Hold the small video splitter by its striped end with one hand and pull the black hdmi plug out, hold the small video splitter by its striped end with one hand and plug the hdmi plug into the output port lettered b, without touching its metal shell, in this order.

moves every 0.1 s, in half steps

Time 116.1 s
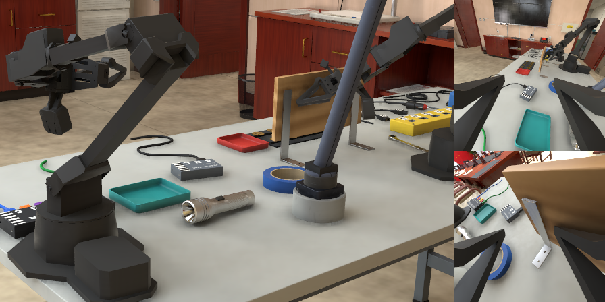C517 R545599675415552493513533594066 L449567603558515580581497442066

R497490499499500503470 L498494501502500499500
R493492483503494501500 L504504509501502502500
R484494457504486500500 L513520520497504508500
R471494417510470498500 L524540540492508512500
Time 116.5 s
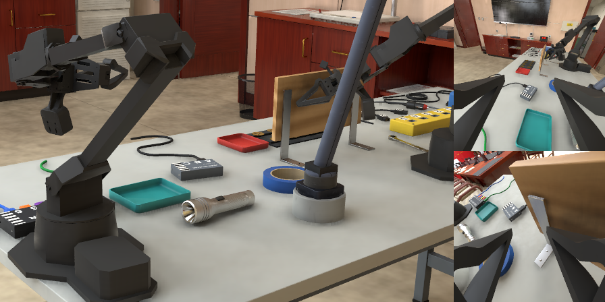C517 R544599672416553491510532594042 L450569604559517579580498441066

R458494379518452497500 L535560555487510516500
R450494358528436499500 L541572565486514519500
R444498356540426502500 L545578568485516522500
R439500365547422508500 L548576571485516522500
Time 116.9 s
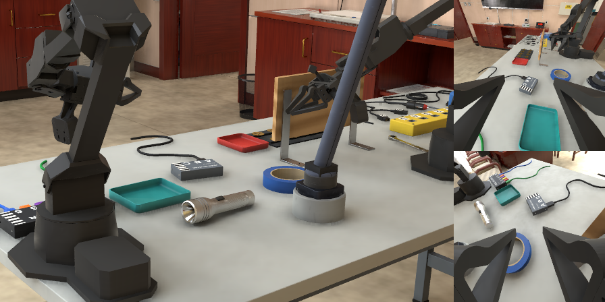C517 R539599654421557475484520597036 L456579612561528574577501436066

R438500377552420510500 L549574573484516522500
R435500391554420514500 L550574574484518522500
R434498402557422515500 L549576573484518524500
R433500416557422517500 L549576573484520524500
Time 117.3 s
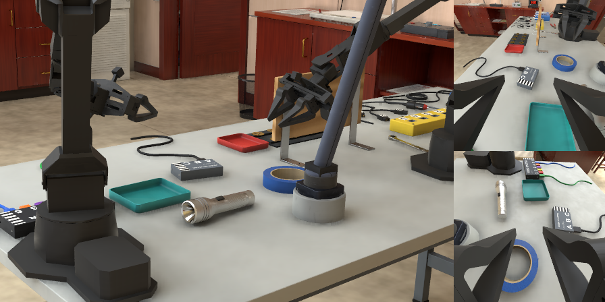C517 R528601635434563460440488579036 L464594624564544563569503428066

R431502427557424517500 L548576571484520524500
R432504444559424516500 L548578571484522524500
R433506461560426513500 L546580572483524527500
R435506485563428510500 L545584568480528528500
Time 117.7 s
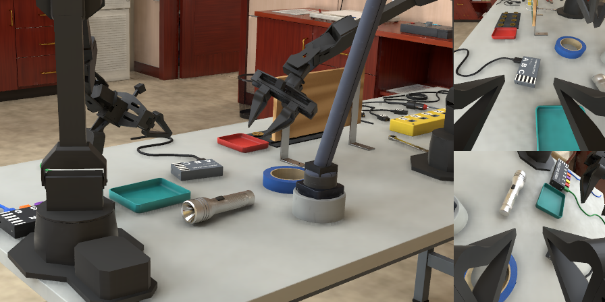C517 R520603627445571456419465547036 L470605633564557552561504421066

R435508506565430504500 L545588563478530529500
R437510540567436495500 L540580552480530528500
R439514576569444483500 L535566540482526525500
R446522613564460472500 L525542526488518518500
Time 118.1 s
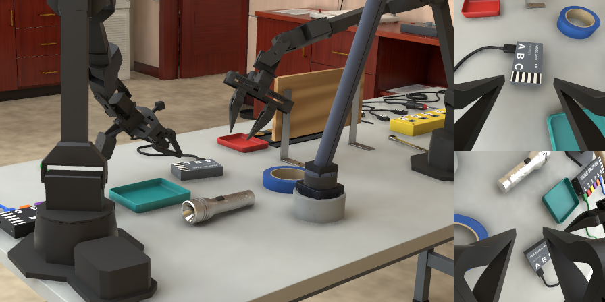C517 R510606632464588469408460495036 L476620641560573532546500411066

R455530637556476463500 L514520518
R466542648544490457500 L507504512500506504500
R474554651535502454500
R482554634526508460500
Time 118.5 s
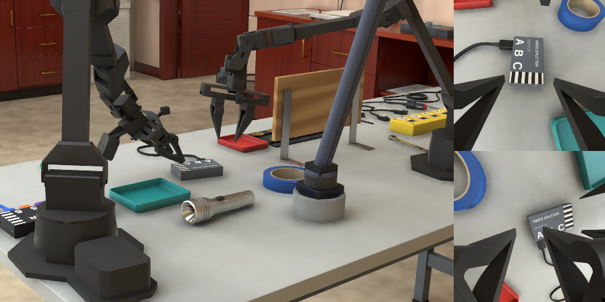C517 R504615653488599491403486482036 L477622642559576528544500410066

R488546608519508468500
R490526572513506479500
R491508541
hold
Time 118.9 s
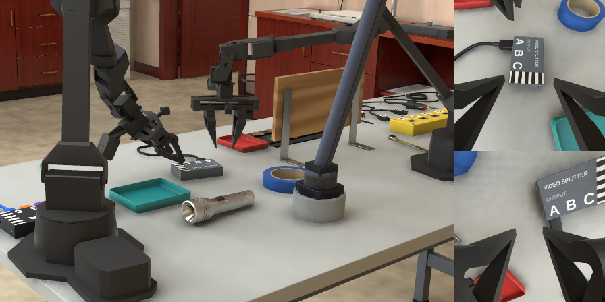C517 R504622664501600498401501485036 L477623642559576528543500410066

hold
L504492509
L506498515
L509506520504500500500
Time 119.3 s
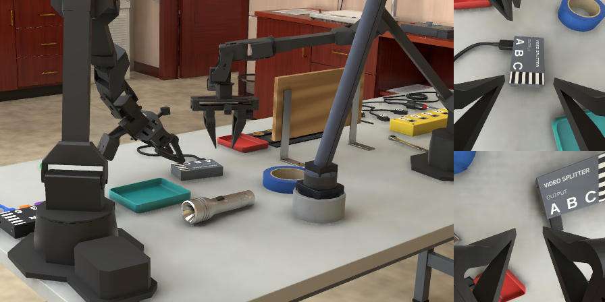C517 R504622665501600498401501485036 L477623642559576528543500410066

L515514524
L516522528504498498500
L520528526
L518530523
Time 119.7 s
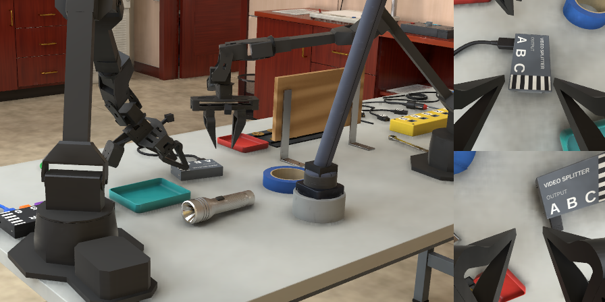C517 R504622665501600498401501485036 L480628644559576528544500410066

L517526519
L515518515
L513508514
hold
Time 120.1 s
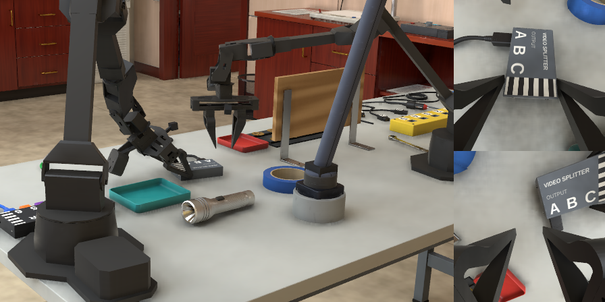C517 R504622665501600498401501485036 L481632645559576528544499410066

hold
L503492512
L503492512504500500460
L502490510504500500460
L502490510504500498460
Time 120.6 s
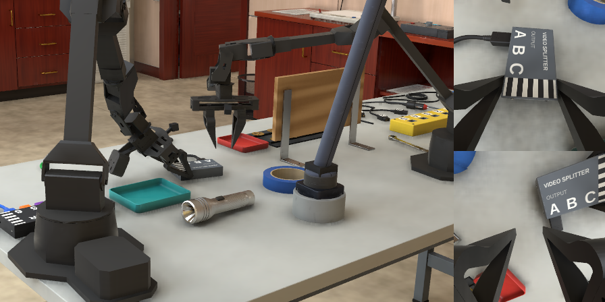C517 R503622665501600498401501485036 L482632645559576528544499410060

L500490511504500498490
L502490510504500498490
L502490510504500498490
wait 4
L510490513502510499500
L521490519502522499500
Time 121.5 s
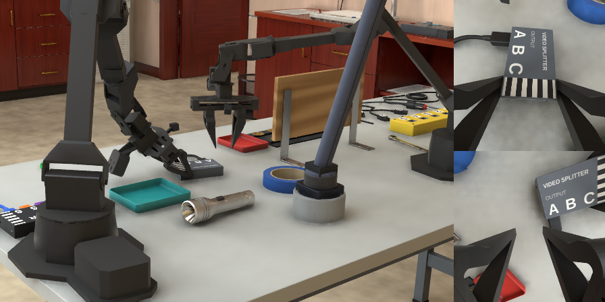C517 R503622665501600498401501485036 L482632646560576527542499409060

L534492524502534499500
L542494527502542499500
L542494526502542499500
L536494522502534499500
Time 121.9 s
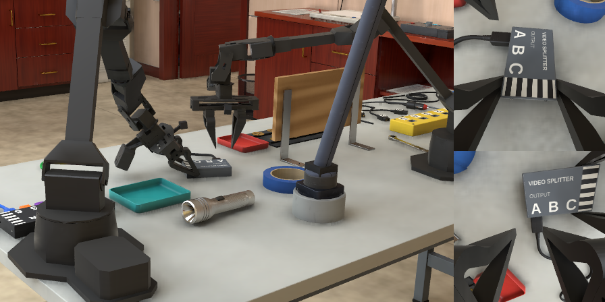C517 R503622665501600498401501485036 L487632649564576514523499403060

L522488516504522498500
L514482512506512499500
L507480510
hold
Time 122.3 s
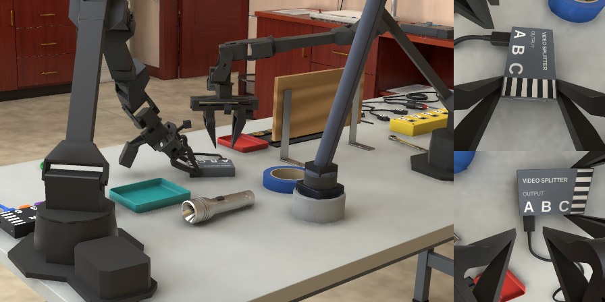C517 R503622665501600498401501485036 L489632650565576510516499401060

hold
hold
R496496502502502504500 L504480509506500498500
R496506502503504503500
R498516501
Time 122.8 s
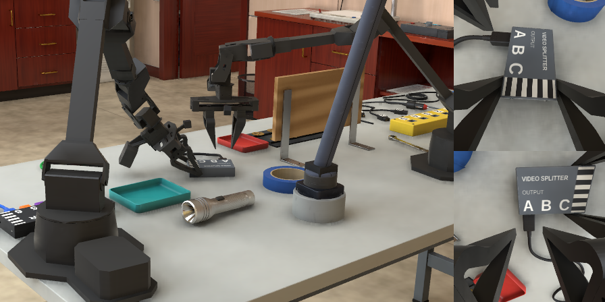C517 R503622665501600499401501486036 L489632650564576510516500401060

R497524499505504502500
R498530496503504503500
R498530494503504503500
R498526494
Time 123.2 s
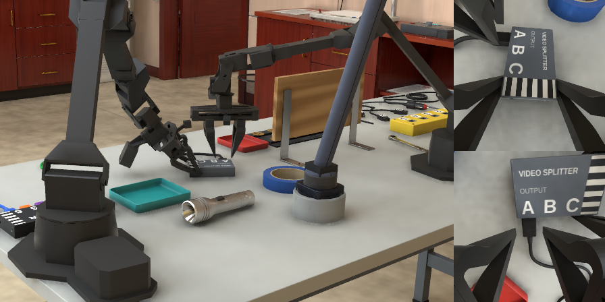C517 R503628665501600501401501489036 L489632650564576510516500401060

R497518497503502503500
R497508497
hold
hold
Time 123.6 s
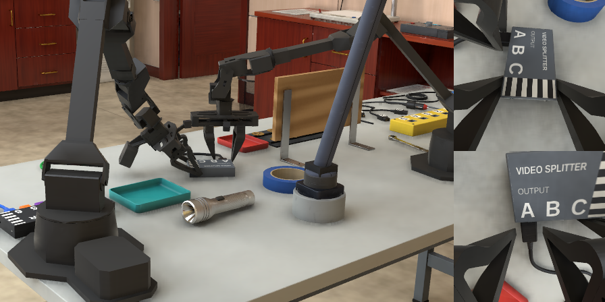C517 R503631665500600502401501489036 L489632650564576510516500401060

hold
R493480499500500504464
R490468498499500507500
R490464498
hold
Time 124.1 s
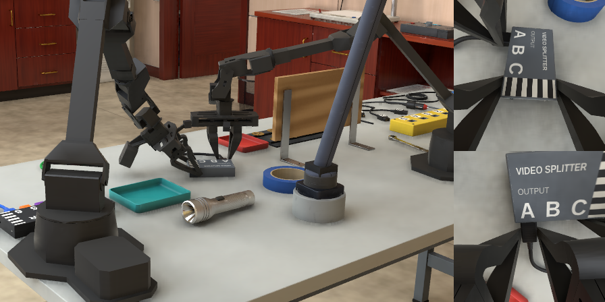C517 R503631665501600502401501489020 L489632650564576510516500401060

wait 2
R488464514500502509500 L506498499502504499500
R486464528502502510500 L508512488499508503500
R485464546504504509500 L512518482497512503500
R485464561504506509500 L516518478497514503500
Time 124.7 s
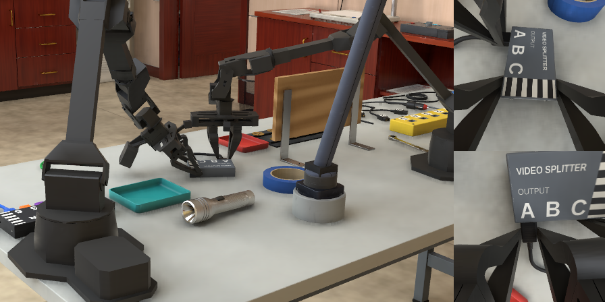C517 R504631665501600502401501489019 L489632650565576510516500401060

R483464573507508510500 L519520474497516503500
R485464581 L520520472497518503500
R484464588 L521520469499520503500
R485464591509508511500
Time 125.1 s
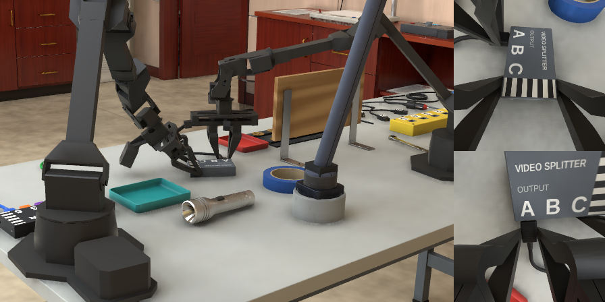C517 R503631666501600501401501488019 L489632650565576510516499401060

R486464593
R486464569 L517518473497516503500
R488464527
hold
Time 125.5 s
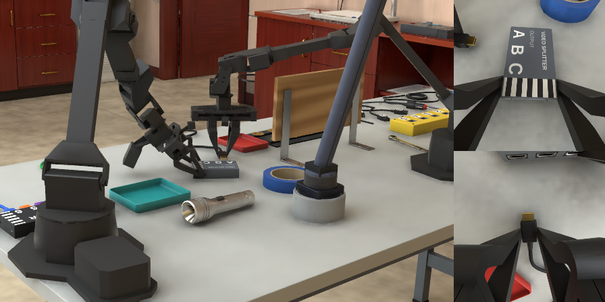C517 R503631678500600505400500492019 L491632648565576507511500401060

hold
hold
R487474490501500506500
R485480476499502503500
R481480456496502502500
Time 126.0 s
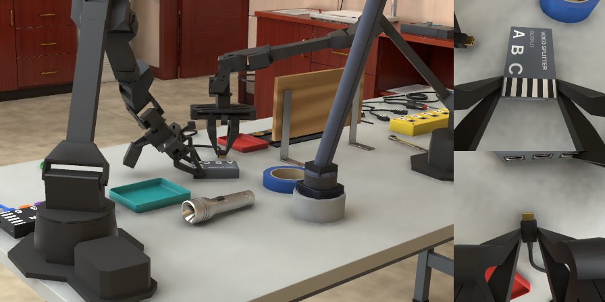C517 R502630677500600505400500492019 L491632648565576507511500401060

R482482443
R484482442496500502500
R485482450496500502500
R489488464
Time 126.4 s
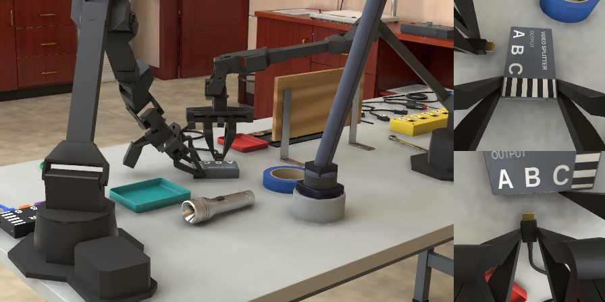C517 R501630669501600503400501493019 L491632648565576507511500401060

R492490477
R491478489501500506500
R489464494500500509500
R488462497
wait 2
R487472490502500510500
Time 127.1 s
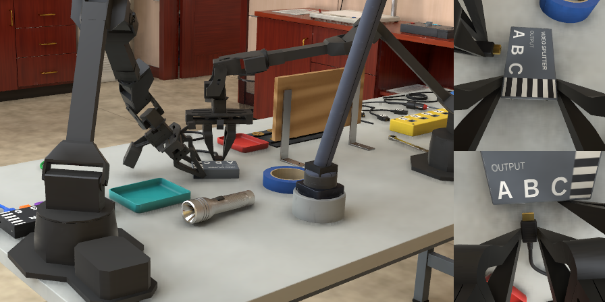C517 R501630667501600503400502493019 L491632648565576507510500401060

R486482482
R485484480
R488484483501500508500
hold
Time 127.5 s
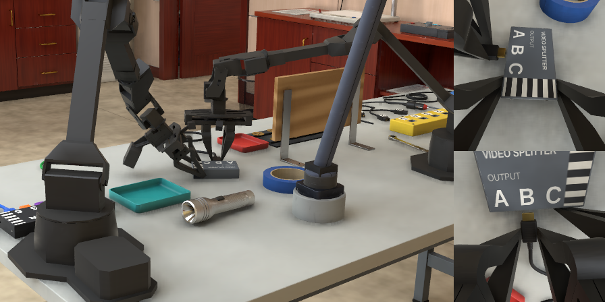C517 R500630665499600503400499493019 L491632648565576507510500401060

hold
hold
R497486497
R497486497502500506500
R496484495
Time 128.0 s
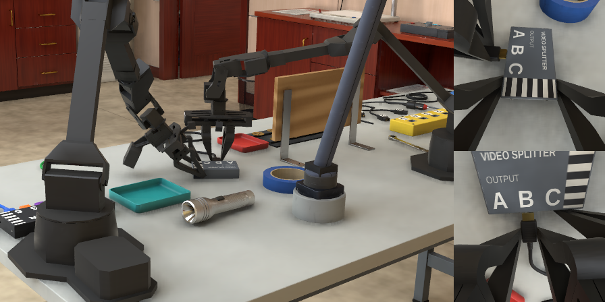C517 R499631665499600504400499493019 L491632648565576507510500401060

R495480493
R494474492
R494474492500500504500
R495472489
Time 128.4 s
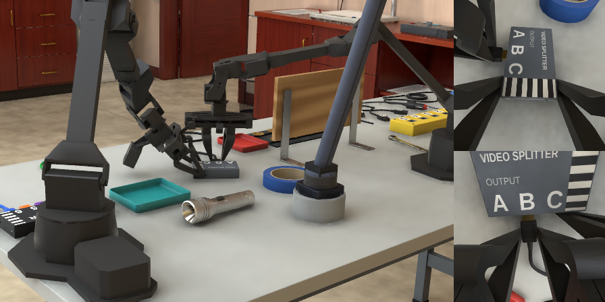C517 R500631664499600505400499493019 L491632648565576507510500401060

hold
R495470489
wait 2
R491472489
R488472488499498507500
R487472486
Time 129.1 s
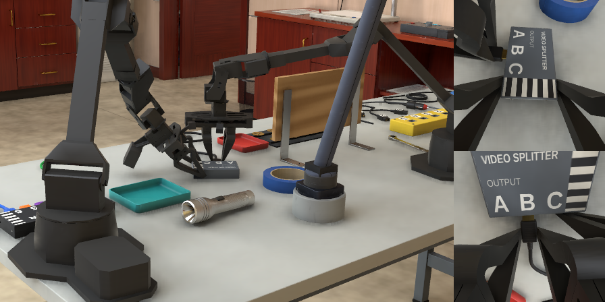C517 R500631664499600505400500493019 L491632648565576506510500401060

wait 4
R492472477496498506500 L503516488497506503500
R495472467495496504500 L500516491497504503500
R496474451493496505500 L496514495499500503500
R496476436493494505500 L489514500500498504500
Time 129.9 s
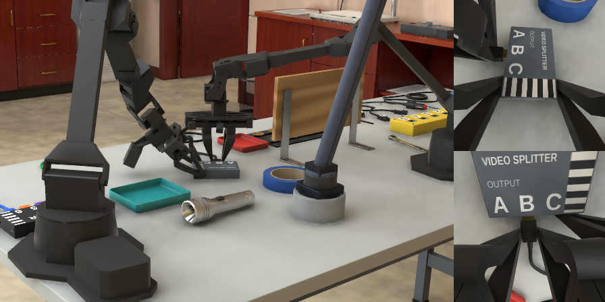C517 R500631663500600505400500493019 L492632648565576506509500400060

R498476416492494506500 L483512507500494504500
R500474400492492506500 L476510515502490504500
R502474384489490505500 L471510519502486504500
R503474372 L466508523502484504500
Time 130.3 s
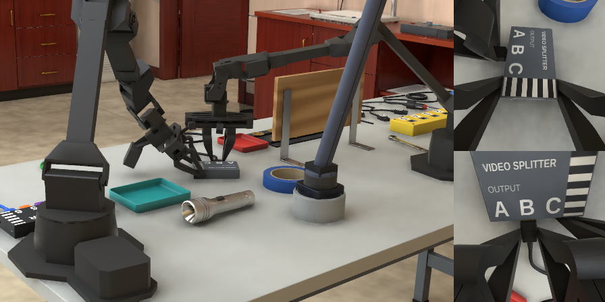C517 R500631662500600505400500495019 L492632648565576506510500401060

R504474363 L464508527
R505474356 L463506529504484505500
R504474354487482506500 L461506530
hold
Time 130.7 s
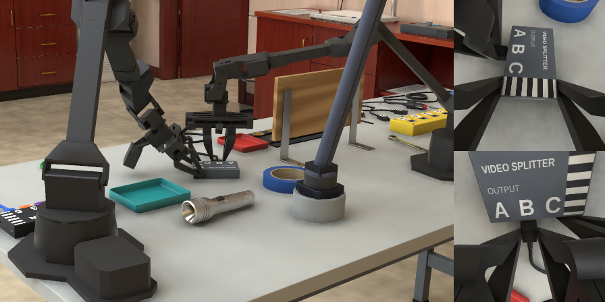C517 R501631662500600505400500498019 L491633648565576507511499401060

R504474354
hold
hold
R498470409492482506500 L467500525504488505500
R493468453496484506500 L474494520506492504500
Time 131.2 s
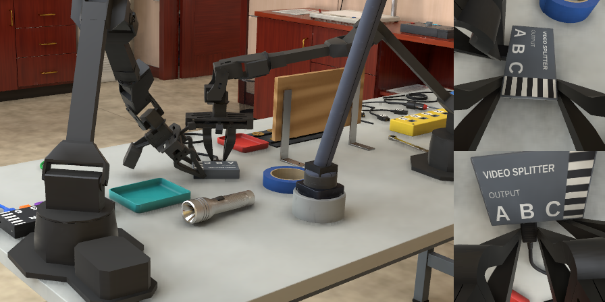C517 R501631661500600505400500498019 L491633648565576507511499401060

R490468482499488507500 L480494515504494505500
R488468507499494507500 L486496508504498505500
R486470534501500508500 L492496501504502505500
R486470554503504507500 L497498497502504504500
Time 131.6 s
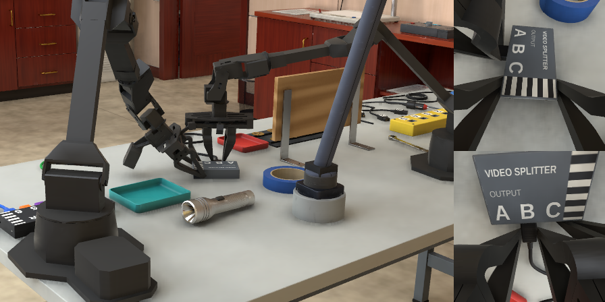C517 R500631661500600505400500494019 L491633648565576507511499401060

R486470558 L498498494
R487470556 L499496494
R488470542503504507500 L497492499503504503500
R489470531503502507500 L497488503504502500500
R490470528
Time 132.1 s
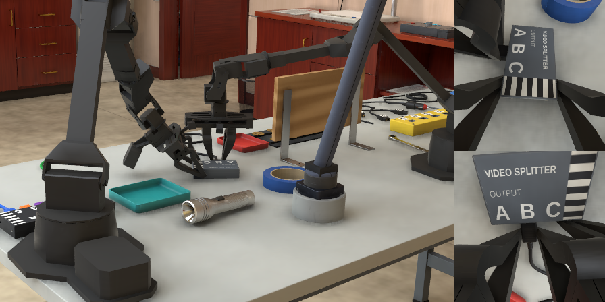C517 R500631662500600505400500494019 L491632648565576507512499401060

R490470526 L497486503
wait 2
R490470513501502506514 L499484507504502500510
R489470500501500506500 L498482510504500500500
R491470495 L500480511
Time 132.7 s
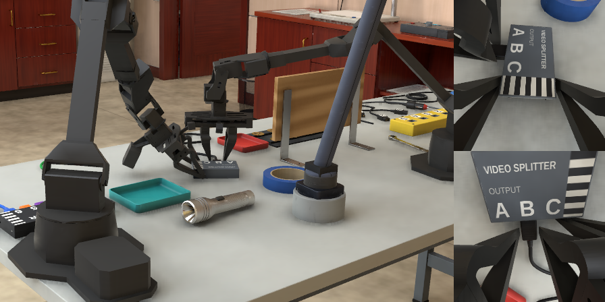C517 R500631663500600505400500494031 L491633648564576507511500401066

R491472489
hold
hold
hold
hold
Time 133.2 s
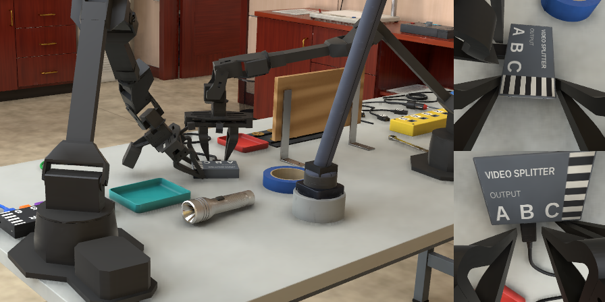C517 R500630662499600505400500493033 L491633648564576507512499401066

R487438501498500510500 L490464507
R485404506499500513500 L478448501
R487380510 L462426497
R490360513 L448402496
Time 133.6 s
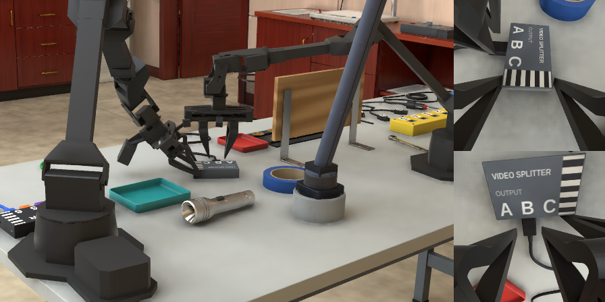C517 R500626662500600505400500493033 L488630647564576506512498401066

R494350511 L441388499
R497354508 L438386503
R499368503 L445398504
R500384500 L455412506511500500500
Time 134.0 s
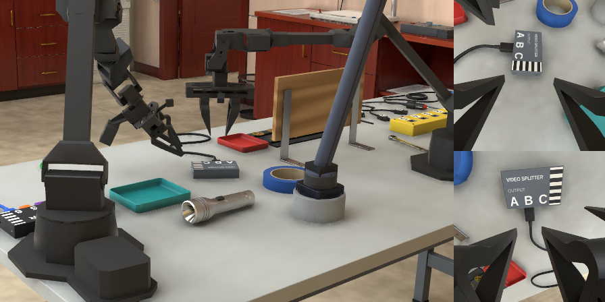C517 R500613663499600505400499494033 L479619646565576505512497401066

R497404499 L471432508
R497422499499498513500
L494456511
hold
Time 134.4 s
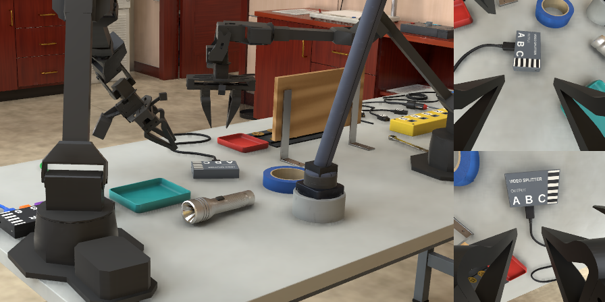C517 R500610663499600505400499493033 L476616645564576505512497401066

hold
hold
L498460512
hold
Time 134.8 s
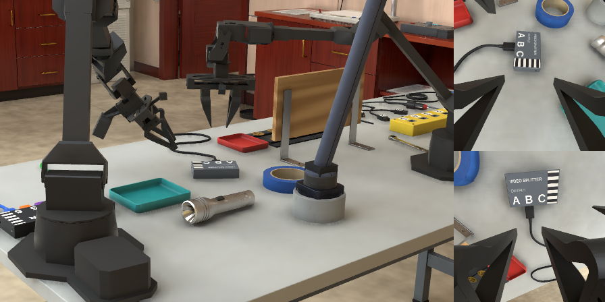C517 R500609663499600505400499493033 L476616645564576505512497401066

hold
hold
hold
